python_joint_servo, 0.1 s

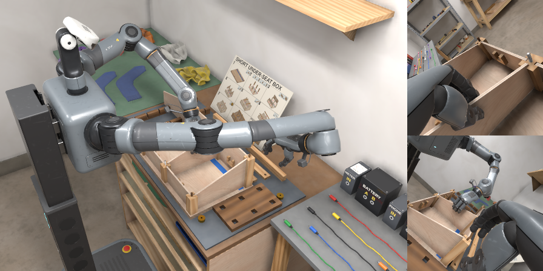R joints 87 70 -92 33 161 -115 -107, 546 -447 301, -5 31 -95, -17 93 31, 46, tips 17 16 123, 26 78 125, 6 78 125, -13 40 66. L joints 98 40 -113 97 -32 28 110, 432 -99 131, 0 -2 -100, 19 98 -2, 0, tips 17 -38 123, 24 -56 124, 6 -53 124, -13 -50 120. Torso joints 709. Base. Camera -204 -1165 1196, 42 66 -62, 84 -54 1
right.servo_j([1.515, 1.221, -1.608, 0.582, 2.811, -2.004, -1.869])
right.gripper.move(0.046)
right.move_thumb(0.017, 0.016, 0.123)
right.move_index(0.026, 0.078, 0.125)
right.move_middle(0.006, 0.078, 0.125)
right.move_ring(-0.013, 0.040, 0.066)
left.servo_j([1.706, 0.702, -1.967, 1.687, -0.557, 0.483, 1.927])
left.gripper.move(0.000)
left.move_thumb(0.017, -0.038, 0.123)
left.move_index(0.024, -0.056, 0.124)
left.move_middle(0.006, -0.053, 0.124)
left.move_ring(-0.013, -0.050, 0.120)
torso.move(0.709)
base.move(0.000, 0.000, 0.000)

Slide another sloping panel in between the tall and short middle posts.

right.move_index(0.027, 0.078, 0.125)
right.move_ring(-0.013, 0.040, 0.067)
left.servo_j([1.692, 0.695, -1.970, 1.679, -0.560, 0.474, 1.919])
left.move_thumb(0.020, -0.069, 0.109)
left.move_index(0.023, -0.041, 0.117)
left.move_middle(0.006, -0.041, 0.118)
left.move_ring(-0.013, -0.047, 0.119)
